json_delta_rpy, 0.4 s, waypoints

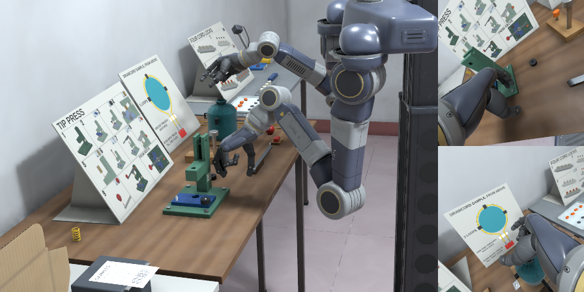R 492 -410 210, 71 33 -62, 42 -91 0, 48, tips 15 4 124, 15 90 125, 7 44 74, -10 40 66, -22 39 59. L 381 20 61, 0 1 -100, -100 9 0, 53, tips 15 -13 125, 23 -81 126, 7 -81 126, -10 -40 66, -22 -39 59. Base. Camera 257 1651 714, 10 -94 -33, -99 -8 -6

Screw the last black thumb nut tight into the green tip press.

{"right": {"position": {"x": -0.2, "y": 0.1, "z": 0.1}, "thumb": {"thumb_x": 0.2, "thumb_y": -0.6, "thumb_z": 0.0}, "index": {"index_x": 0.0, "index_y": 0.2, "index_z": -0.1}, "middle": {"middle_x": 0.0, "middle_y": 0.1, "middle_z": -0.7}, "ring": {"ring_x": 0.0, "ring_y": 0.1, "ring_z": -0.5}, "little": {"little_x": 1.0, "little_y": -0.1, "little_z": 0.1}}, "left": {"position": {"x": 16.3, "y": -68.3, "z": 5.4}, "rotation": {"roll": -0.3, "pitch": 0.1, "yaw": -16.9}, "grip": 0.56, "thumb": {"thumb_x": -0.2, "thumb_y": 0.7, "thumb_z": -0.1}, "index": {"index_x": 0.0, "index_y": -0.2, "index_z": 0.0}, "middle": {"middle_x": 0.0, "middle_y": -0.1, "middle_z": 0.0}, "ring": {"ring_x": 0.0, "ring_y": 0.0, "ring_z": 0.1}, "little": {"little_x": 1.1, "little_y": 0.2, "little_z": -0.2}}}
